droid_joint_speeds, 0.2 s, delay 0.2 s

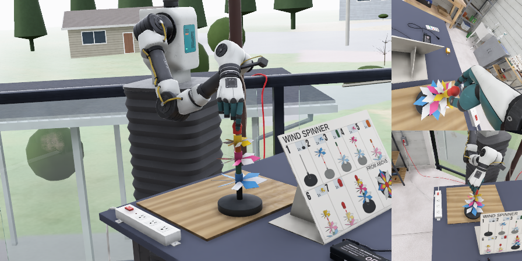R joints 28 23 99 -10 -105 50, 489 -442 271, -1 0 -100, 48 -88 0, 17, tips 15 24 124, 15 69 125, 6 44 66, -10 41 59, -22 41 53. Torso joints 448. Base. Camera 1102 -1669 595, -51 83 -24, 86 51 -6

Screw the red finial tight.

[-0.44, 0.96, 0.17, 1.74, 0.98, -1.03, 0.83, 0.000, 0.000, 0.000, 0.000, 0.000, 0.000, 0.000, 0.000, 0.000, 0.000, 0.000, 0.000, 0.000, 0.000, 0.000, 0.000, 0.000, 0.000, 0.00]
